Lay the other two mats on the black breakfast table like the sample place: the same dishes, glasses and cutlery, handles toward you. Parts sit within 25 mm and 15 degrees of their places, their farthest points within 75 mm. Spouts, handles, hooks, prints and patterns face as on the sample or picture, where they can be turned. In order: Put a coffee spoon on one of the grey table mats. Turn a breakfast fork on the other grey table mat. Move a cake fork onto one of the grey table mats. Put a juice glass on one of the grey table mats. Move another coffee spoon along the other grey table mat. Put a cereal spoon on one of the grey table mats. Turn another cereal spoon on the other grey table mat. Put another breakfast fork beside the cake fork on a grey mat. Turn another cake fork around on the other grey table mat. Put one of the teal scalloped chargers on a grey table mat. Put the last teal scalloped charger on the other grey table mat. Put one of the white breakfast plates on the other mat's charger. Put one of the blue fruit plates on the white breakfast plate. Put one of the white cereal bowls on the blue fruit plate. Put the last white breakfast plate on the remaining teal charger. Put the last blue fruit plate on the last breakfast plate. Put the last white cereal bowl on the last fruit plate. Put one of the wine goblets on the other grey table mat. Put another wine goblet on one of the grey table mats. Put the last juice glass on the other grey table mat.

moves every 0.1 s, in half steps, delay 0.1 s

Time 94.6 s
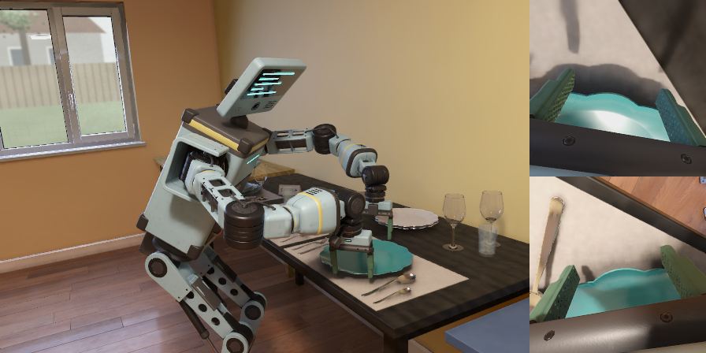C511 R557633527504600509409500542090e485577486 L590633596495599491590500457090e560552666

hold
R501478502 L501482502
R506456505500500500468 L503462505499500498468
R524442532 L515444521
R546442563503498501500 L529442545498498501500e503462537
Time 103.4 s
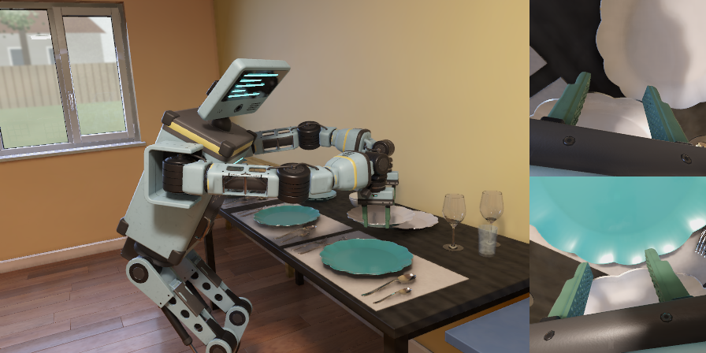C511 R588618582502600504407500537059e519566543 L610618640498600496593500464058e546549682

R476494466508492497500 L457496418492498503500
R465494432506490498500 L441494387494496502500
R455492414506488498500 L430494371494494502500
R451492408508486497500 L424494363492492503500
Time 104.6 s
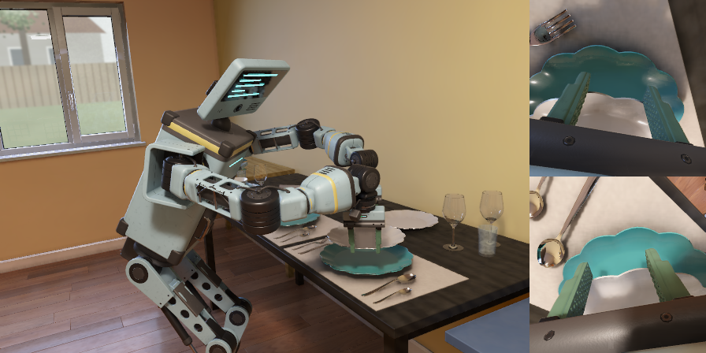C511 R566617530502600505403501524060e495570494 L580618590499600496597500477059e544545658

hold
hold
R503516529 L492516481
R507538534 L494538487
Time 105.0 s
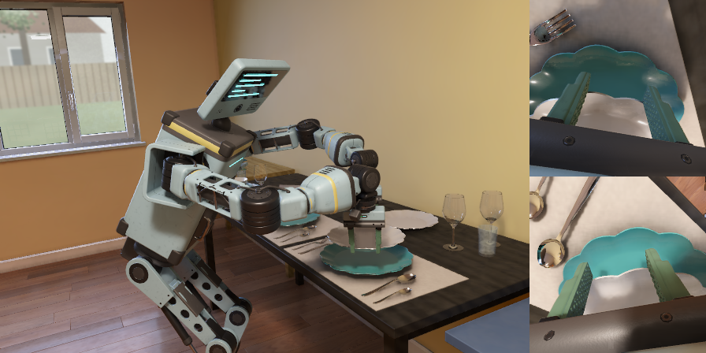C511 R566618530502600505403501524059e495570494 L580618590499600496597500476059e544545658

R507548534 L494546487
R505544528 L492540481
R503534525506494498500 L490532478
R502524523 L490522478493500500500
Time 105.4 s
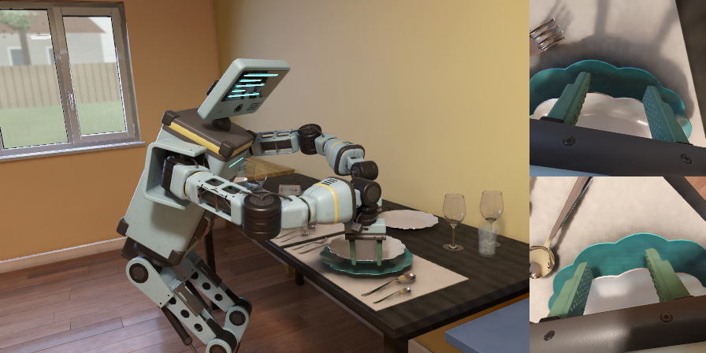C511 R567628531502600505403500523060e496575496 L580629592498600496597501477059e544550658

R503514525 L492514479
R502510523 L494508480
R500502514504496499500 L495500489493500500500e502496499
R497494502 L497494499494498499500
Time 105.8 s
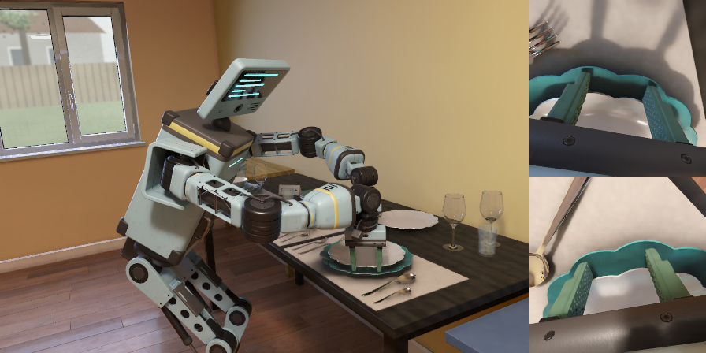C511 R567632531502600505403500523060e495577496 L580632592499600495597500477059e544552658

R495488493503498501500 L500490507497498499500
R495486486 L503486515
R496492488 L504492512500500500500
hold
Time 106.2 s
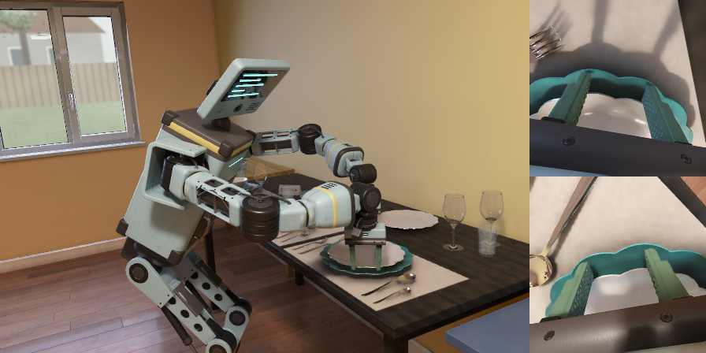C511 R566630529501600506402500522058e495576495 L580630594499600494598500478058e545550660

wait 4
R498500501
hold
hold
hold
R501482502 L499486503
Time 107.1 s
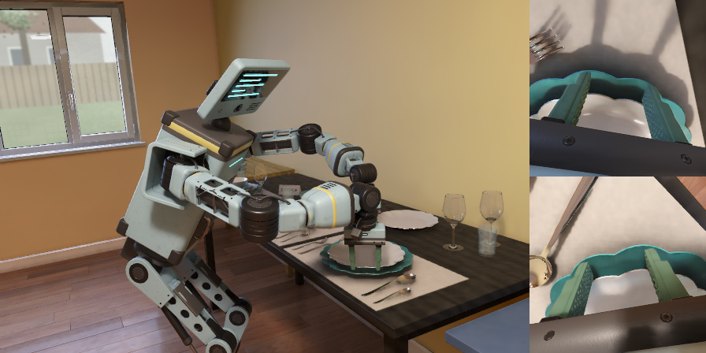C511 R566630529501600506402500522058e494576495 L581630594499600494598500478058e545550660

R502462506500500500506 L501470504501500502506
R503446529 L502454513498500501500
R508444558502500499500 L502448528
R513456589504498499500 L507452556496500501500
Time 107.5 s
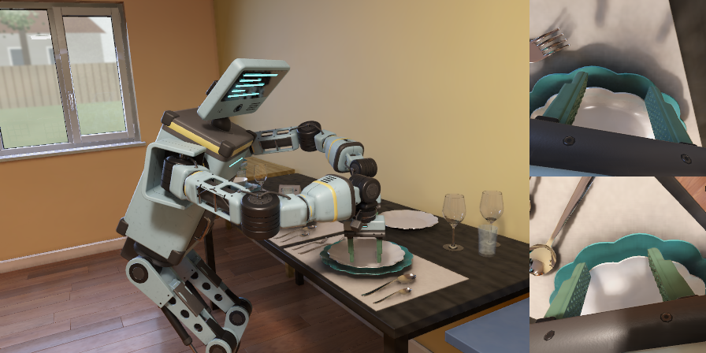C511 R566623532501600506402500522064e496573495 L581625595499600494598500478064e545547663

R515472609507498500500 L509464579494500502500
R515480616507500500500 L511474592492500503500
R515480616506500498500 L512478594492500503500
R515480616508500497500 L510478595492500503500
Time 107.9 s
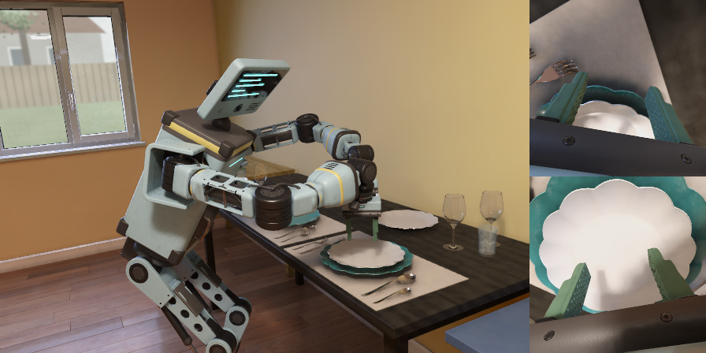C511 R570615557502599510402500521064e507571509 L583615614498599489598500478064e544541685

R517480615508500497500 L509478594494500502500
R515480613506500498500 L509478586494500502500e479492575
R514482607507500500500 L509482579494500502500e476492568
R510486585506500498500 L508484565496498501500
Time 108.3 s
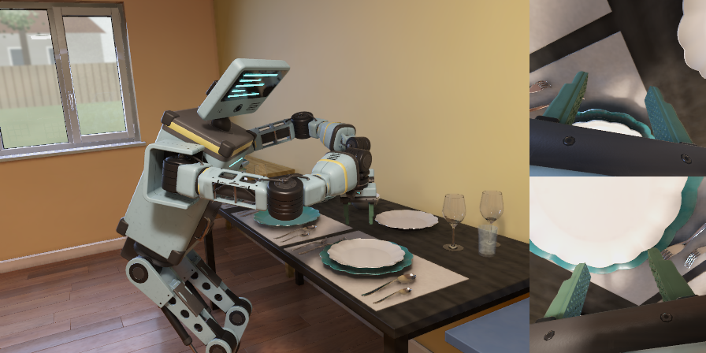C511 R572611580503599515402500521064e513570521 L584611631497599484598500478064e540539700

R509488562 L506490547497500502500
R506494533502500499500 L504494524498500501500
L500498507
hold
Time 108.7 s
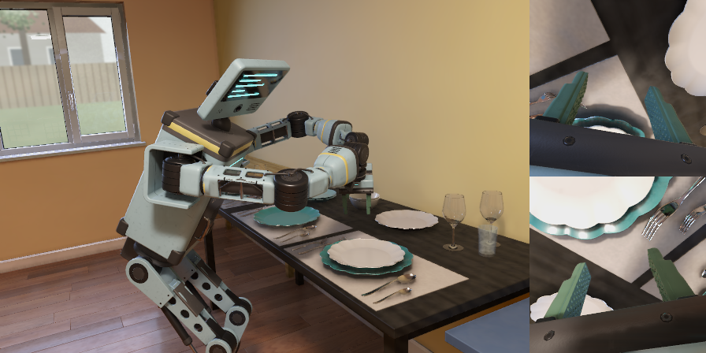C511 R574608594504598517402500521064e516569532 L586609642496598481598500479064e537539708

R499500498 L500500500
hold
hold
hold
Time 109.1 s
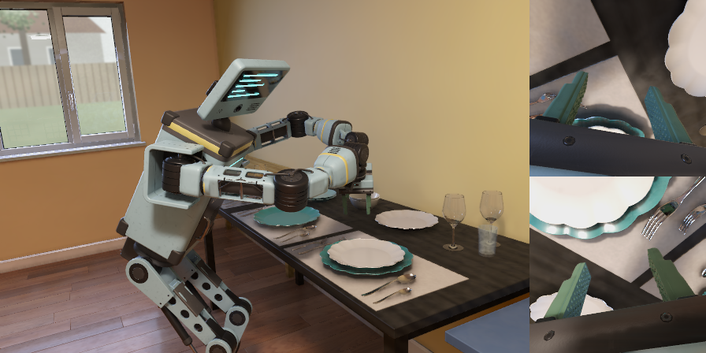C511 R574609594504598517402500521064e516569532 L586609642496598482598500479064e537539708

L502500499
hold
hold
hold
B501501502
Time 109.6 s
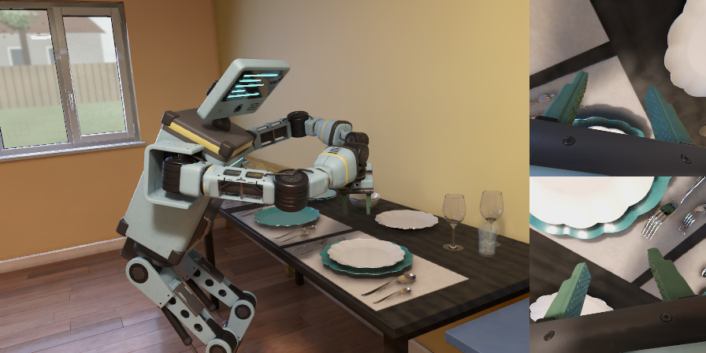C511 R574609594504598518402500521064e516569532 L586609642496598482598500479064e537539708

B502505509
B503511520
B505516530
B507521540
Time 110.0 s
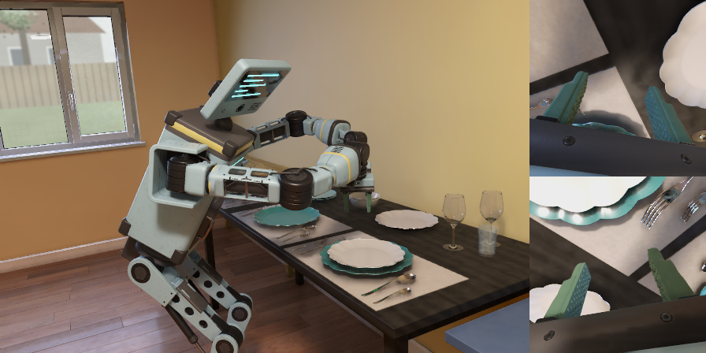C511 R576609602504598518402500517064e520569536 L586609651497598482599500483064e536539713

B508526548
B508529554
B509532559
B510534564
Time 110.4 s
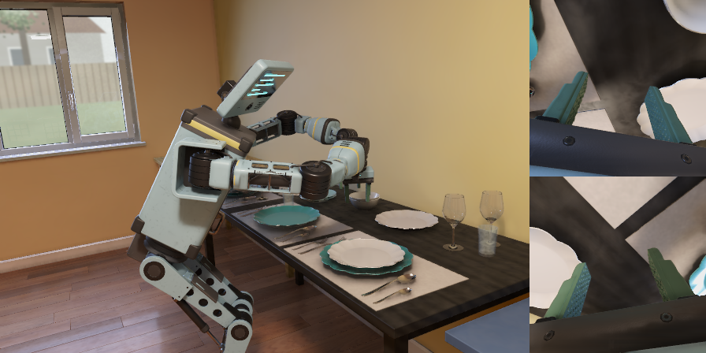C511 R583609636501598518400500502064e536569560 L585609685500598481600500498064e526539737

B510536567
B510536568
L498500501 B510536566
B509534564
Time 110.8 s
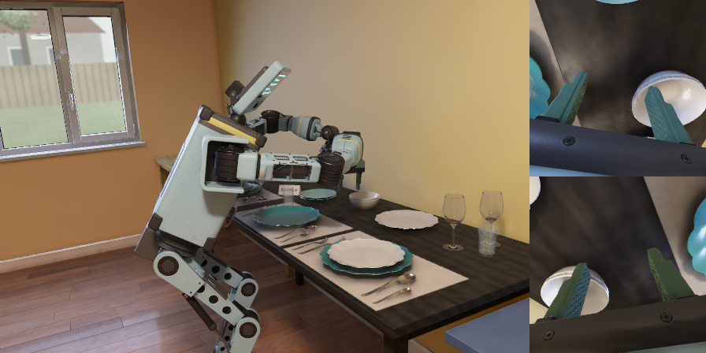C511 R583609681497598518402500481064e552569597 L575609730503598481598500519064e507539768

B509532560
B508529555
B507526547
B506521539
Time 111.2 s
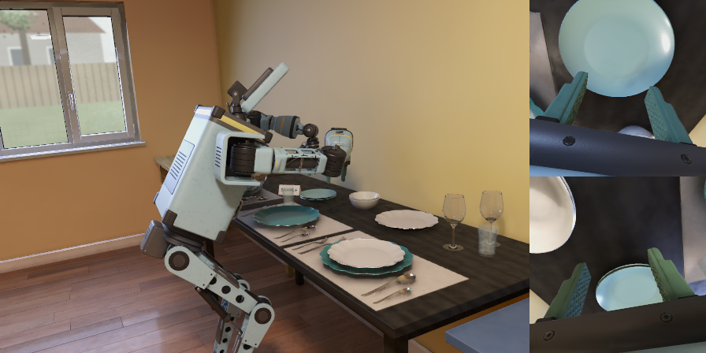C511 R575609720494598517407500464064e560569633 L558609767507598482593500536064e484539793

B505516531
B504510521
B502505510
hold
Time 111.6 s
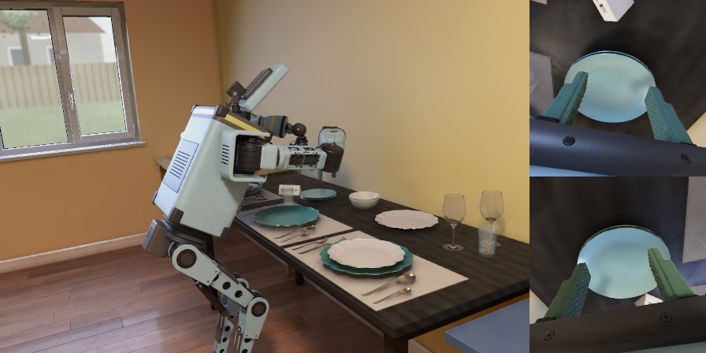C511 R569609738493598516410500456064e562569653 L548609783508598483590500544064e469539805

hold
hold
hold
R500504500 L501504502
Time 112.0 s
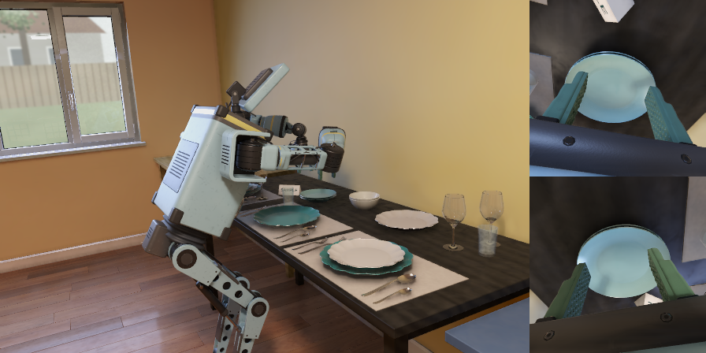C511 R569609737493598516410500457064e562569653 L548609782508598483590500544064e469539805

R505524497492500496500 L503524501508500504500
R510548493485500493500 L504548502515500507500
R510570493484500494500 L507572503516500506500
R508582494487500495500 L505584504513502505500
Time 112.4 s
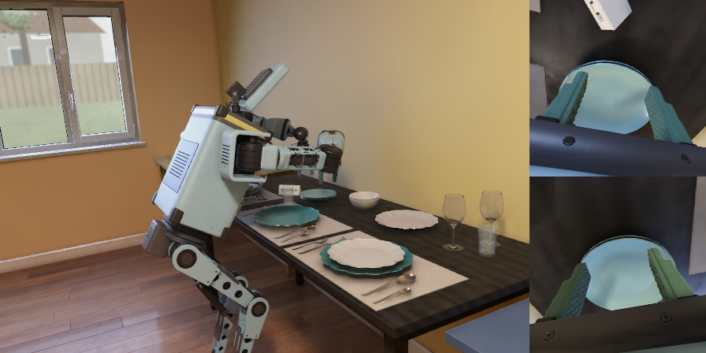C511 R570616736496599510410500457064e561570655 L549616783505599490590500544064e472540803

R505574497 L501574502508502504500
R502556499 L500556500
R500540500 L500540500
R498530501 L502528499
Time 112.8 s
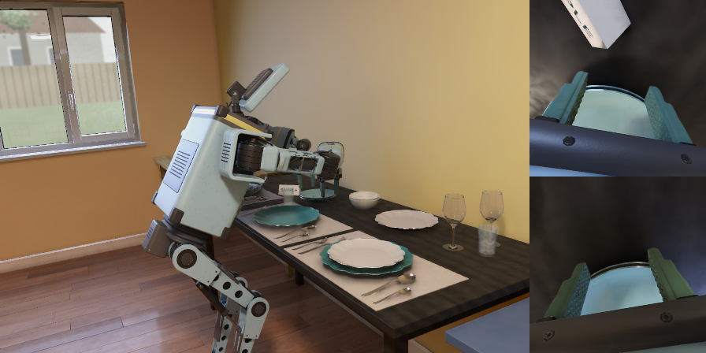C511 R571630736497600505410500456064e558576657 L549631783502600495590500543064e478547801

R497514509 L506514491
R493504517503498501500 L507506483499502498500
R491500518 L508500480496502498500
R491500518501498502500 L507498483
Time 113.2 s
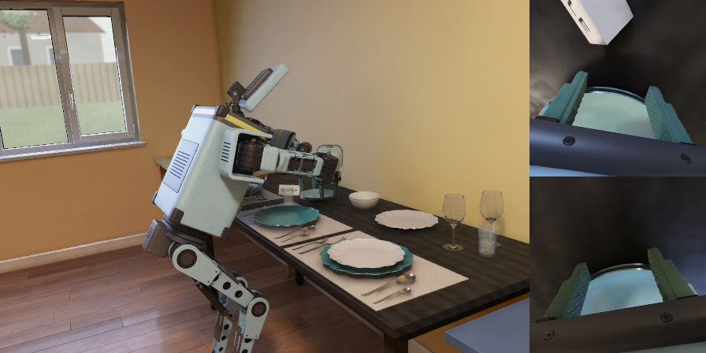C511 R570633738497600506410500456064e557578658 L551634781503600494591500542064e479549800

L509498484497502499500
hold
L507498483496504498500
hold
R490496514 L505496482
R489480515 L506480481
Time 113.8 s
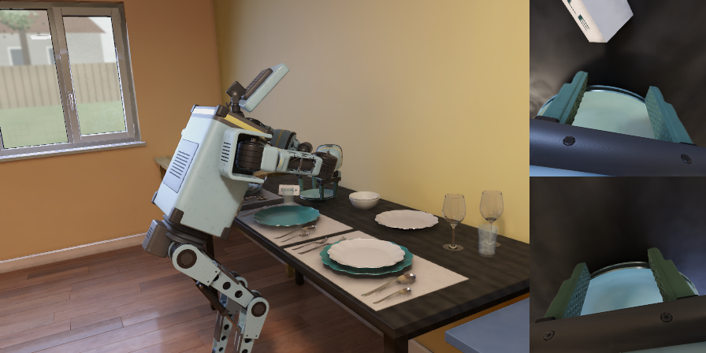C511 R570633738497600505410500456064e556578660 L551634781502600495590500543064e480549800

R490460514506498501500 L508460480496502498500
R495434506 L512434472e501464494
R502420492 L519422457
R520432462 L539434427
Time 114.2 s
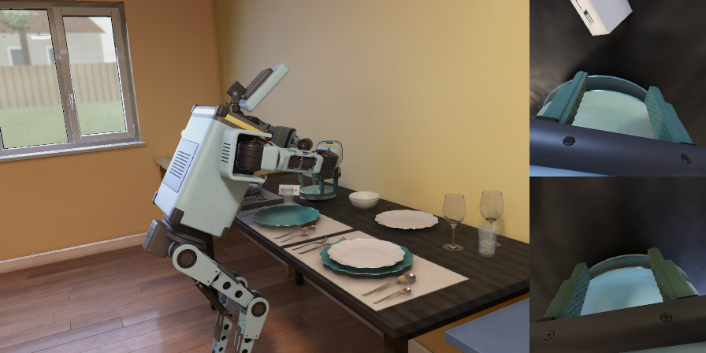C511 R571626738498600504410500456064e557574659 L551627780502600495590500543064e479545800

R535458432 L556458398
R545470418 L565470384
R546476415 L566476381
R546478415505500504500 L566478381495504496500
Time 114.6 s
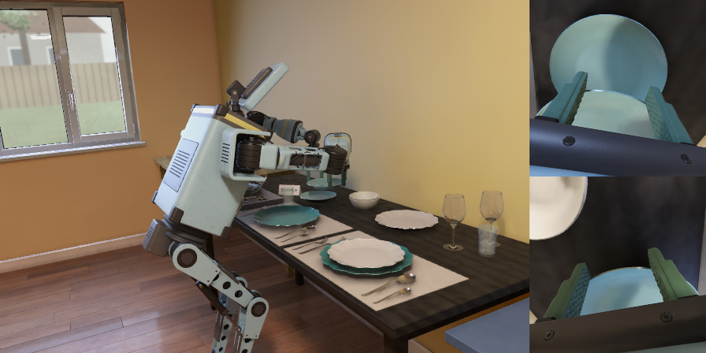C511 R580616722498600505410500456065e565570644 L561617765502600496590500543065e489541791

R546478415 L566478381
R545480418 L564480385
R542480424 L560482390
R532484441 L550484407494502495500
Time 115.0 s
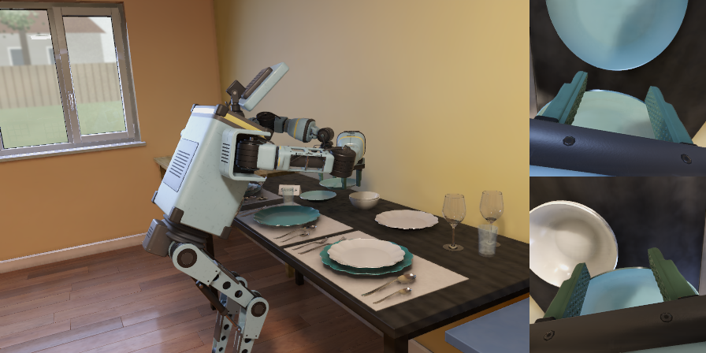C511 R593613701498600505410500457065e569569625 L574613743501600496591501542065e503542773

R519486460504498502500 L537486428
R505490487 L523490452
R495494506
hold
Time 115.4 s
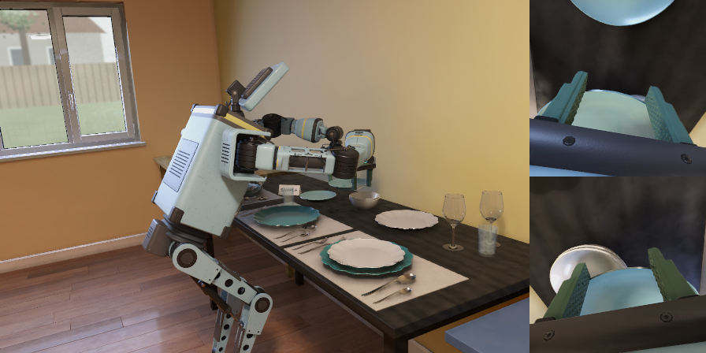C511 R600611689498600505409500458065e569568616 L581611731502600495591501541065e509544761

hold
B499498497
B498494489
B496489479
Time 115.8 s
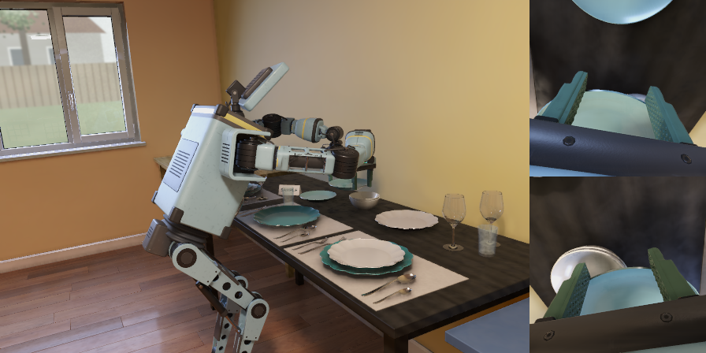C511 R600611688498600505409500458065e569568615 L581611731502600495591501541065e509544761

B493484468
B490479457
B489474448
B487471442
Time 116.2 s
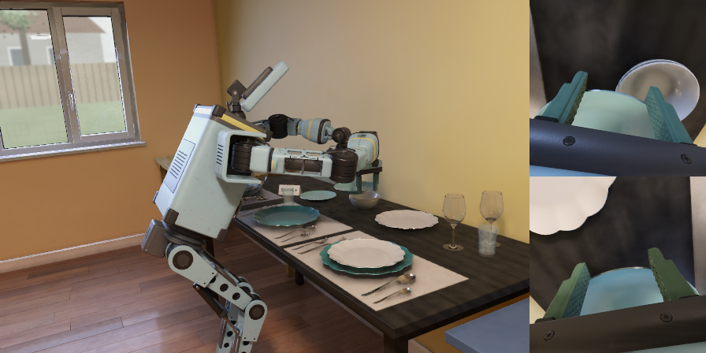C511 R601611666499600505406500467065e564568597 L587611710501600494595501532065e518544747

B486469437
B484467432
B484466430
B484466430
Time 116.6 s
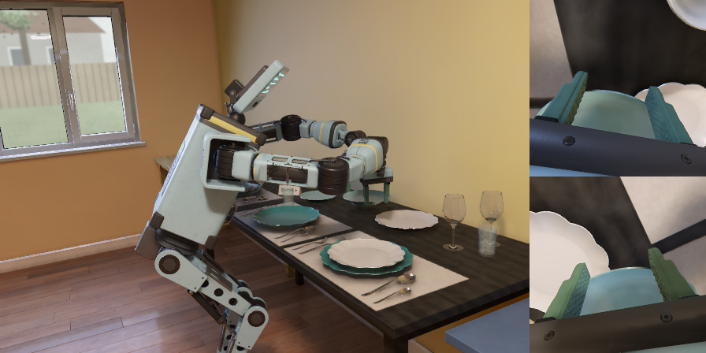C511 R598611620500600505401500486065e547568560 L592611667500600494599501514065e531544716

B485467432
B486468436
B487471442
B488475449
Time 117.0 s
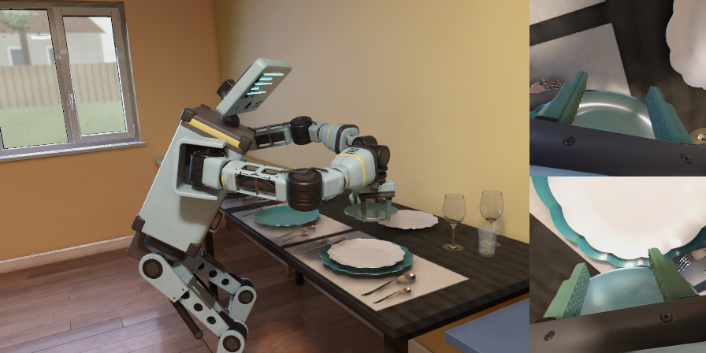C511 R584611572501600505400500507065e522568524 L588611619499600495600501493065e539544680

B490479457
B493484467
B496489478
B498494489
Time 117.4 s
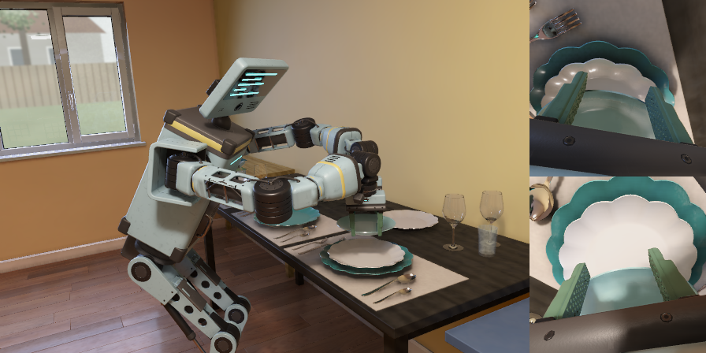C511 R570611543502600505402501520065e502568504 L580611589498600495598500479065e540544656

R503496522
hold
hold
hold
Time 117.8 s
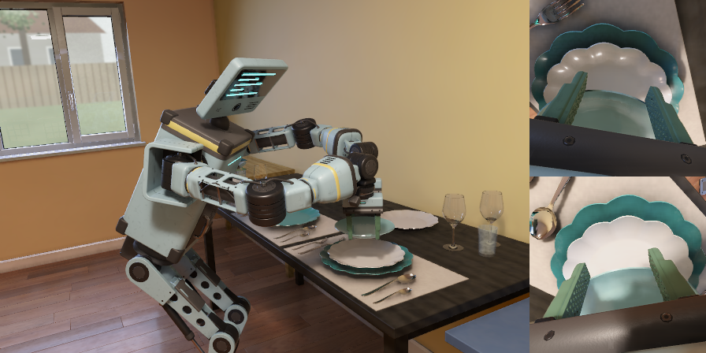C511 R568611540502600505402501522065e499568501 L579611585498600495597501477065e540544653

hold
hold
hold
R504524517 L496524481
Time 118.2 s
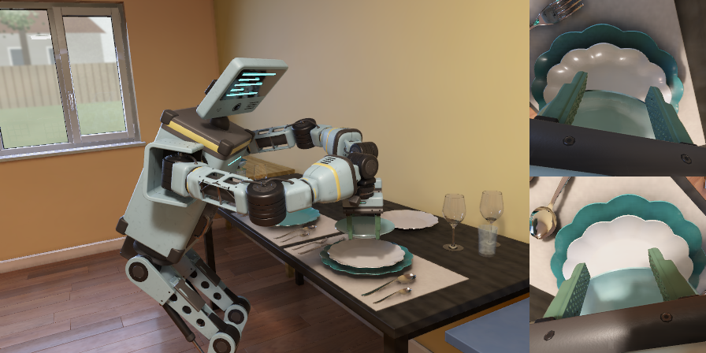C511 R568611540502600505402501522065e499568501 L579611585498600495597501477065e540544653

R505552514 L498552477494502499500
R503566515506498501500 L498568477
R503562518 L497564478
R501550519 L495550482493502500500
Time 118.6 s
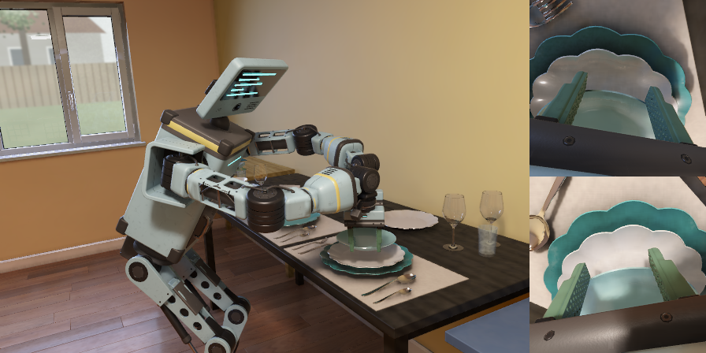C511 R568622539501600505403500523065e498572501 L580622584498600495597501477065e540550651

R502536520 L493534483
R502522520 L493522483
R501514519 L493514483
R500504510504498499500 L494504492497500499500
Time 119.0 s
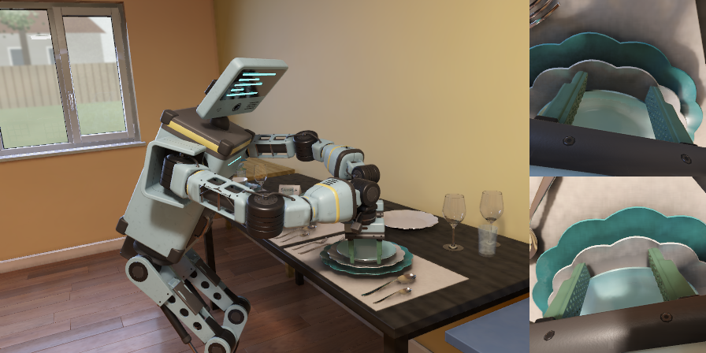C511 R568630539501600505403500523065e498576502 L580630584498600495597501476065e540555649

R497496499504500499500 L498496501497498499500
R496490491502500499500 L501490509497498499500
R494488485500500500500 L504488517500500500500
R498492490 L504494512
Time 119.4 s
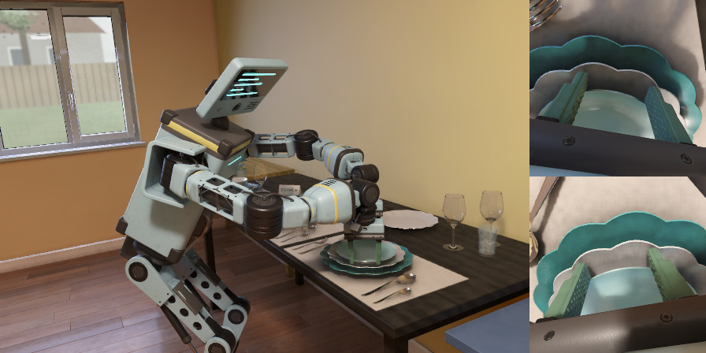C511 R568629538502600505403501523064e497576501 L580629585499600494597500477064e540555651

R499498496 L501498504500500500500
hold
hold
hold
R500484500 L502484499
